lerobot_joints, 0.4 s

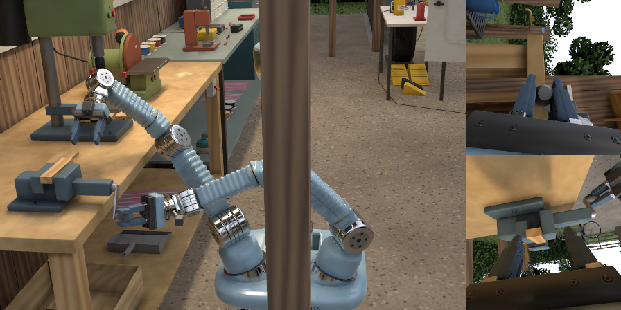R joints -33 -27 -45 43 -16 99 -40, 213 -607 1032, 79 1 -62, -1 100 0, 62. L joints -62 52 9 79 -141 44 33, 433 -429 884, 73 -67 13, -18 -1 98, 25. Torso joints 235. Camera 1903 157 1636, -92 -17 -35, -16 99 -4
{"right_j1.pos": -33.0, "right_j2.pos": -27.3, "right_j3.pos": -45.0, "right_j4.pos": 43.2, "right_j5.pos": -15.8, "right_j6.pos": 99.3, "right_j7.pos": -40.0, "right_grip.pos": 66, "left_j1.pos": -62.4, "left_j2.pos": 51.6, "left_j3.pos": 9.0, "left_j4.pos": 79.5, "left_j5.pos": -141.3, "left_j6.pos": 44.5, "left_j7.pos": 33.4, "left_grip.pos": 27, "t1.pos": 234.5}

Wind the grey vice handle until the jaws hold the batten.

{"right_j1.pos": -32.9, "right_j2.pos": -27.4, "right_j3.pos": -44.8, "right_j4.pos": 43.4, "right_j5.pos": -15.8, "right_j6.pos": 99.2, "right_j7.pos": -40.0, "right_grip.pos": 66, "left_j1.pos": -62.0, "left_j2.pos": 51.4, "left_j3.pos": 8.8, "left_j4.pos": 78.0, "left_j5.pos": -140.3, "left_j6.pos": 43.1, "left_j7.pos": 32.4, "left_grip.pos": 0, "t1.pos": 234.8}
